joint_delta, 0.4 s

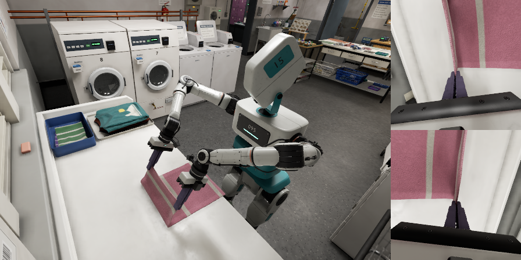R joints 116 40 -124 101 -101 54 -27, 600 -212 961, 51 2 -86, 86 3 51, 3. L joints 120 12 -127 94 -94 54 -5, 587 61 962, 51 2 -86, -86 -3 -51, 3. Torso joints 349. Base. Camera 848 526 1731, -47 -67 -57, -84 54 6

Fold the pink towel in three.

R458559506621326508634497 L477509498610342526669497
